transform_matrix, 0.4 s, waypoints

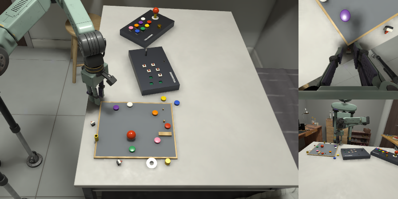R 582 -45 33, 0 0 -100, -62 -78 0, 27. Camera 649 -707 789, 13 64 -76, 99 -11 7
matrix: 0.782 -0.624 0.002 0.582 -0.624 -0.782 0.002 -0.045 0.000 -0.003 -1.000 0.033; gripper: 0.027

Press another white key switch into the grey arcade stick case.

matrix: 0.781 -0.624 0.002 0.582 -0.624 -0.781 0.001 -0.045 0.001 -0.003 -1.000 0.028; gripper: 0.008
